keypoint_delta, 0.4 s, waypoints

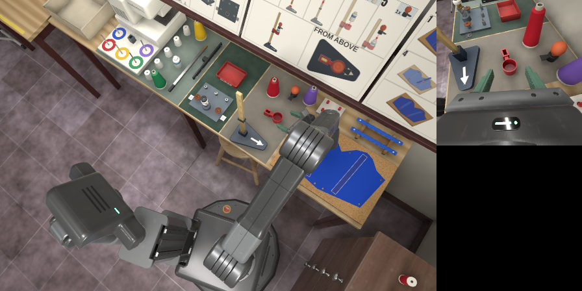R 149 1184 479, -53 61 58, 74 -1 68, 70. Base. Camera 1255, -11 95 30, 99 11 0

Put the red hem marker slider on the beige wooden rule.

R469551530502500503504500501 B500500500
